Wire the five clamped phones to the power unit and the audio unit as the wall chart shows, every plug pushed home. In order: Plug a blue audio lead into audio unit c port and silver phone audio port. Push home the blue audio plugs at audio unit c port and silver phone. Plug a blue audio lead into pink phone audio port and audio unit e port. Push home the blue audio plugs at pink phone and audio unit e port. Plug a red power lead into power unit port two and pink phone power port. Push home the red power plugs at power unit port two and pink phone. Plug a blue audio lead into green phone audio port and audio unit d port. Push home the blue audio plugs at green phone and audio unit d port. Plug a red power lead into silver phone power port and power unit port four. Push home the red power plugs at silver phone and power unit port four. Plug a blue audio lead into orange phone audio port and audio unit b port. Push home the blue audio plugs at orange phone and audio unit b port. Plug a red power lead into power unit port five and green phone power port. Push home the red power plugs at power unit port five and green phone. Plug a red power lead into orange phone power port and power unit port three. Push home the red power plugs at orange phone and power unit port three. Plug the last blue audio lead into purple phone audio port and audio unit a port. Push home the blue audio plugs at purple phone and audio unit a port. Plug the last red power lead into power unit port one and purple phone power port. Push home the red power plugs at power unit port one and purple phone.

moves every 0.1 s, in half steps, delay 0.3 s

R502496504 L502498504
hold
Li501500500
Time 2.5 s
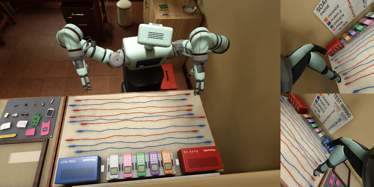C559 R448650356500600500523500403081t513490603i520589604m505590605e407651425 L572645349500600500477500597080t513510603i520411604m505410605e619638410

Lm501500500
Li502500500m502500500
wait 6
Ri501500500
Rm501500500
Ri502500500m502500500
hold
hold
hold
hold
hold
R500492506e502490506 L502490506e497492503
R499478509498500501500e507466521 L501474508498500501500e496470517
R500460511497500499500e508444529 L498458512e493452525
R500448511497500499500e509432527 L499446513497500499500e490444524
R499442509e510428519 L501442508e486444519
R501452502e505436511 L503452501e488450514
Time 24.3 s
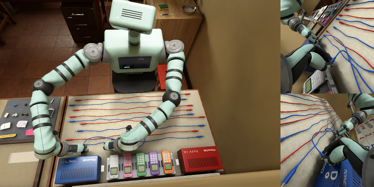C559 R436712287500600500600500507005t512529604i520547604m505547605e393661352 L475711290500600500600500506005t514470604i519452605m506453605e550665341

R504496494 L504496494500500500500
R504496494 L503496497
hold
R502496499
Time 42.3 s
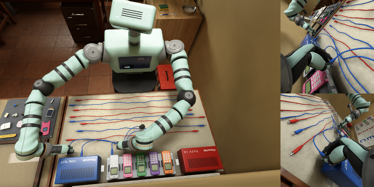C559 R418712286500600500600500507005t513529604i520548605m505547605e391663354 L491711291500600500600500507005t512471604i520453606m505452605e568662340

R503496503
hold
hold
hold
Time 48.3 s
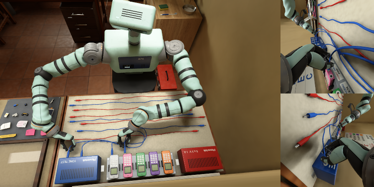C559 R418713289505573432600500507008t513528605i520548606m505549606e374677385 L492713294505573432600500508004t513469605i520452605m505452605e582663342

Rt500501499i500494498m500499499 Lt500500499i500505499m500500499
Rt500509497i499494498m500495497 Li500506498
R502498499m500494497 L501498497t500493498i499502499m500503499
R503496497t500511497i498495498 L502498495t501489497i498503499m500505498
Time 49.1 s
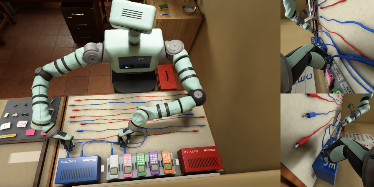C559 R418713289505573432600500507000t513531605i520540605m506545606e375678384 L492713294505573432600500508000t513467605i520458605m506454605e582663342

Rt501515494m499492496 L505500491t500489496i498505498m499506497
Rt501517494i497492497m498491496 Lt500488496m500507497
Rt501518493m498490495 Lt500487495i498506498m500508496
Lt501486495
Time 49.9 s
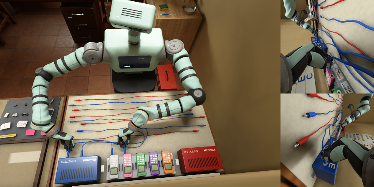C559 R418713289505573432600500508000t514532605i520540605m505545606e375678384 L492713294505574432600500507000t514466605i520457605m506453606e582663342

R503500481 L511500480
R501500478 L511502474t500483493m499510495
R501502478 L508504473
R501504478 L508506477
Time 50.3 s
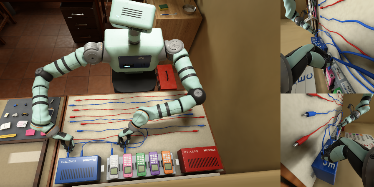C559 R418713288505573432600500508000t514532605i520540605m505545606e375678382 L492713293505574432600500507000t514466605i520458606m506453606e582662342

R500502480 L509504481
L509500481
R505500485
R506500484 L505502481
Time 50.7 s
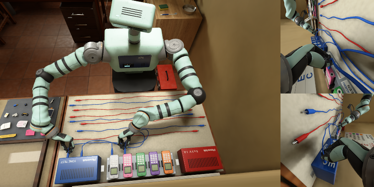C559 R418713287505573432600500508000t514532605i520540605m505546607e376679381 L492712292504574432600500507000t515466604i520457606m507452606e582662342

R505502485
R502502484 L509504481
hold
hold
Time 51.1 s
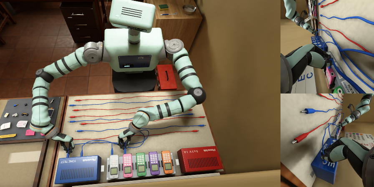C559 R418712287505573432600500507000t514532605i520540605m505546606e376679381 L492712292505574433600500507000t515466604i521457606m507452606e581662342

hold
R502500490t500518493i497492497 L506502489
R503500497t500512495i498497498m500493496e497492503 L505500496t499490496i498504498m498507496
R503498501t499501498i501506500m501502498 L503500503t498501499i499495500m499500498
R502498506t498493500i501512501m501508499 L502498506t498509500i500491500m499494499
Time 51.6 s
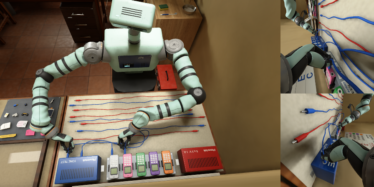C559 R418712287505573432600500508000t514532605i520540605m505546607e376679381 L492712292505574432600500507000t515466604i521457606m507452606e582662342

R502496506t498491500i500514501m500509499 L502496506t499511500i500487500m500493499
R502490506500500500500t499491500i500511500 L501492508500500500500t499510501i500489500m499493500
R502478510509500501500t500496500i499505500m500503500 L500478511509500501500t500505500i500495500m499497500
R501464513519500503500 L501464513518500501500t500501500m499500500
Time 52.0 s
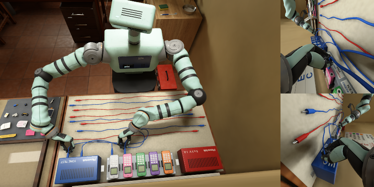C559 R418713287505573432600500507007t513529604i521548605m506550605e375677383 L492713292505574432600500508006t513470604i520452605m506449605e582662342

R501456513527500502500 L507456512527498502500i500501500m500501500
R500456511533502501500 L516454513534496503500
R499464509535508500500 L534464514535494507500
R498476510535512500500 L551478513534490507500
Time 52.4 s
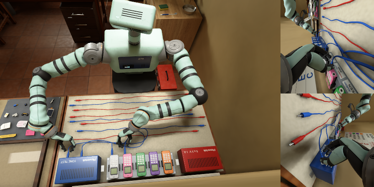C559 R418708289504580440600500507019t513523604i520555605m505555605e375670380 L492708294505580440600500508019t513476604i520444605m505445605e582653342

R499486509532512499500 L564490512534488507500
R499492507532514499500 L568494512533486506500
R499494507532516499500 L571496513533482506500
R497494508530520498500 L575496514531480506500e547496524
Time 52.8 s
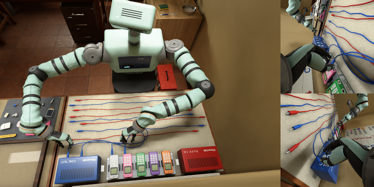C559 R418702291501593463600499501019t513524604i520555606m506555605e376664374 L501702297504593463599501514018t513476604i520445605m505445605e589646345

R498496510523524497500 L581496516525478507500e552492530
R498496510518528497500 L581496518520472507500
R497494512514532498500 L584496519517468504500
R497496512510532498500 L582498520512468502500
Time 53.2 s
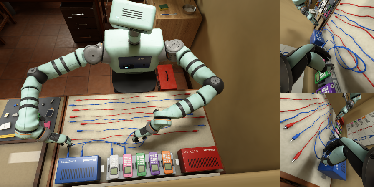C559 R417702293499599485599499486019t513524604i520555606m506555605e378662371 L517702300503599486596501528018t513476604i520445605m505445605e601644351

R496496510506534498500 L577498517507466501500
R498496510504534498500 L572496515503466501500
R498496512502534499500 L570496516500466500500
R497496512502534499500 L568498517500464500500
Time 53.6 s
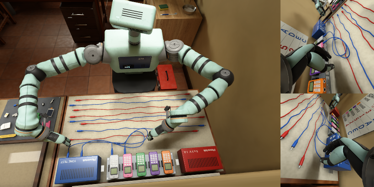C559 R416702295499600496593499463019t513524604i520555606m506555605e376658375 L535702304501600497586500551018t513476604i520445605m505445605e613641361

R496496510500534500500 L568498517500464500500
R498496510500534500500 L565496516499466498500
R498496512500534500500 L567496515499466498500
R496496510499534498500 L567498515500466500500
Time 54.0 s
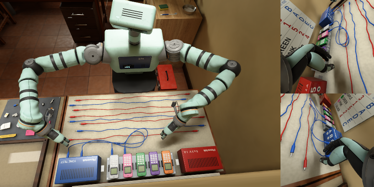C559 R415702297499600498579499439019t513524604i520555606m506555605e374653381 L551702308501600498569501572018t513476604i520445605m505445605e622638372

R496496510499534498500 L565498516501466502500
R498496510500536500500 L567496515500464500500
R498496510500536500500 L567496515500464500500
R496496510500534500500 L567498515502466499500
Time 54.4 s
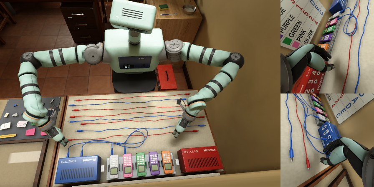C559 R414701299499600498560499420019t513524604i520555606m506555605e373647386 L566701311501600498547501588018t513476604i520445605m505445605e628637383

R496496510502534499500 L565498516503466501500
R496496510502534499500 L565496516501464502500
R496502510501534497500 L565500516500466500500
R498510510501534497500 L563510515503468501500
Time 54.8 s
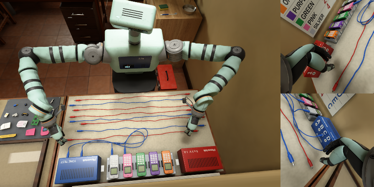C559 R413701301499600498537499407019t513524604i520555606m506555605e373643388 L581701314501600499522501598018t513476604i520445605m505445605e632636393

R499526507502524499500 L546526511503476501500
R498534505502514499500 L525536507500486500500
R499524503502508499500 L510524504
hold
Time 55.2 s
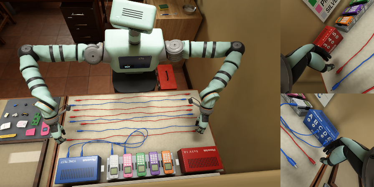C559 R412703303500600500512500401019t513524604i520555606m506555605e373643388 L595703317500600500497500600018t513476604i520445605m505445605e633637399

hold
L499496503
hold
hold
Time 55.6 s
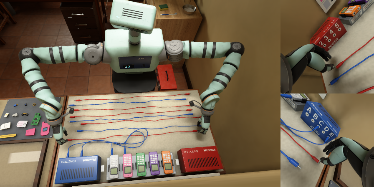C559 R412708303500600501507501400019t513524604i520555606m506555605e372645388 L597708317500600500492500600018t513476604i520445605m505445605e634638399

L498498501
L497498499e496494491
hold
L501496502
